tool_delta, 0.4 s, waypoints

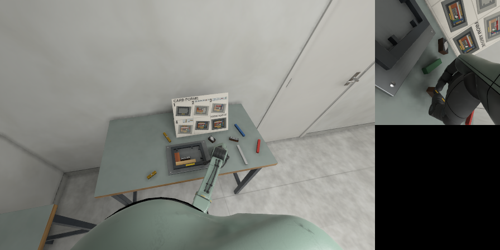R 239 906 471, 43 90 -7, -5 10 99, 0, tips 22 41 129, 25 68 131, 8 52 79, -13 49 71. Base. Head -31 50. Camera 939, 0 77 64, 100 0 0

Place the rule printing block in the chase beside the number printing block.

R494499487500500500501t500503499i501497499m500501500r500500499 B500500500
